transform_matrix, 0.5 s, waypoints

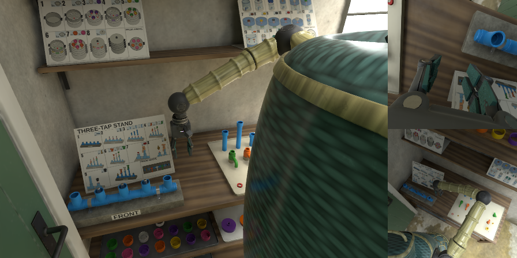R 662 72 174, 1 0 -100, 18 98 1, 56. Base. Camera -90 328 722, 81 -34 -48, -41 -91 -4
matrix: -0.983 0.182 0.015 0.662 0.182 0.983 0.003 0.072 -0.014 0.006 -1.000 0.174; gripper: 0.056
base: 0.000 0.000 0.000

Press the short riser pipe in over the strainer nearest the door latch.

matrix: -0.984 0.181 0.003 0.702 0.181 0.984 -0.001 -0.119 -0.003 -0.001 -1.000 0.191
